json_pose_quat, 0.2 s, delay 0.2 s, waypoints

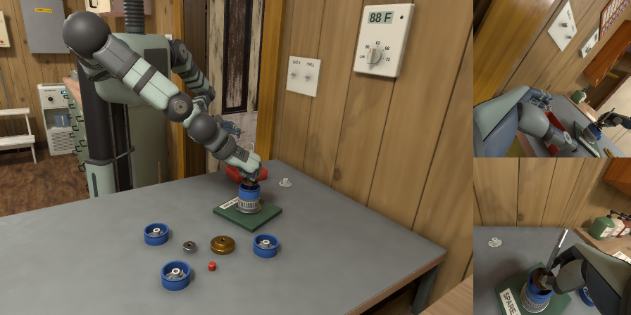R 556 -250 118, -2 50 -86, 100 4 0, 4, tips 12 27 104, 13 51 105, 5 37 55, -8 35 49. L 369 60 132, 40 -92 -3, -92 -40 -1, 80, tips 12 7 104, 18 -86 105, 3 -85 105, -10 -86 102. Base. Camera 752 -984 470, -29 88 -37, 95 32 4
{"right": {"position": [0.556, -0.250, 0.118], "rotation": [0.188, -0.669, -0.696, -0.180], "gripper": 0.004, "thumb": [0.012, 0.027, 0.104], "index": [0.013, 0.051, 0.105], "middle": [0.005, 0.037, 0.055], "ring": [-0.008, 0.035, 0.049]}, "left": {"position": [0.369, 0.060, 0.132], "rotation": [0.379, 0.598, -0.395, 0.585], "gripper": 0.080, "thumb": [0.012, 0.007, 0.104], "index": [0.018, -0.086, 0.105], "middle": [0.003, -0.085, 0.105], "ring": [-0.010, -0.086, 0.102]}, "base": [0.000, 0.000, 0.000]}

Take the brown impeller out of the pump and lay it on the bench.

{"right": {"position": [0.556, -0.250, 0.181], "rotation": [0.188, -0.671, -0.694, -0.181], "gripper": 0.000, "thumb": [0.013, 0.031, 0.103], "index": [0.013, 0.048, 0.104], "middle": [0.005, 0.037, 0.056], "ring": [-0.008, 0.035, 0.050]}, "left": {"position": [0.370, 0.060, 0.132], "gripper": 0.079, "thumb": [0.013, 0.007, 0.105], "index": [0.018, -0.085, 0.106], "middle": [0.003, -0.086, 0.105]}}
